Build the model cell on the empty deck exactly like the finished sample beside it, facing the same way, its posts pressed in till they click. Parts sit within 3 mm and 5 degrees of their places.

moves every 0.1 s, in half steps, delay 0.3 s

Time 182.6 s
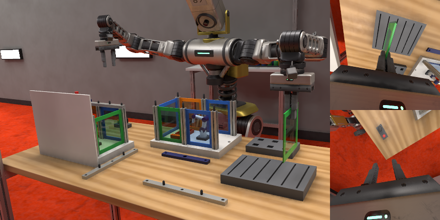C514 R426545672500600500419500441039e455522730 L585570489500600499417501556002e630529545

L448448605
L448448605
L448448605e485472495
L448448605
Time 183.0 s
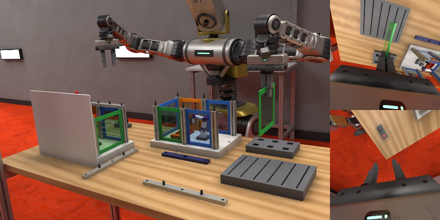C514 R426545672500600500419500441039e455522730 L574558512500600499417501556002e632529546

L448446605
L448448605
L450452601
L454460594
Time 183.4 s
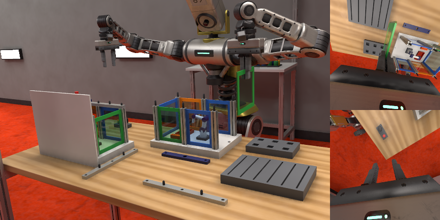C514 R426545672500600500419500441039e455522730 L563546535500600499417501556002e627522544

L462482576
L472506554
L484526528e492492499
L494536511
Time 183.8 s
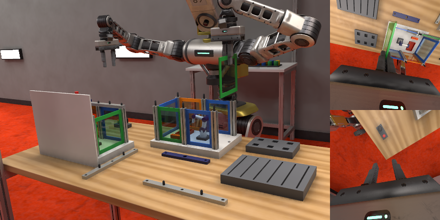C514 R426545672500600500419500441039e455522730 L553538554500600499417501556002e618512542

L499524502
L500508500
hold
L500500500
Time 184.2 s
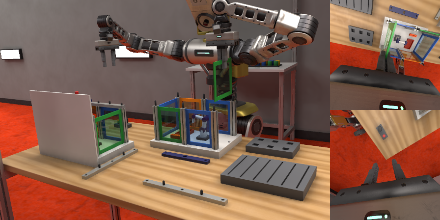C514 R426545672500600500419500441039e455522730 L551544558500600500417500556002e617513542

hold
L500504500
L502508501500498500500
L502510501
L502510501
L500510500
